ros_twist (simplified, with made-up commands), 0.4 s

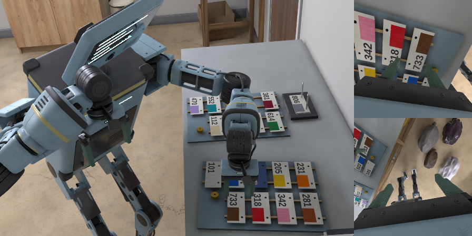R 398 -168 363, 0 0 -100, 0 -100 0, 110. L 575 153 69, 0 0 -100, -76 -65 0, 66. Base. Camera 1186 -592 1088, -61 52 -59, 69 71 -9

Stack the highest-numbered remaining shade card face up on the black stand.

right_twist: {linear: {x: 0.000, y: 0.000, z: 0.000}, angular: {x: 0.00, y: 0.00, z: 0.00}}
right_gripper: {position: 0.110}
left_twist: {linear: {x: 0.014, y: -0.054, z: -0.005}, angular: {x: 0.00, y: 0.00, z: 0.00}}
left_gripper: {position: 0.066}
cmd_vel: {linear: {x: 0.000, y: 0.000}, angular: {z: 0.000}}
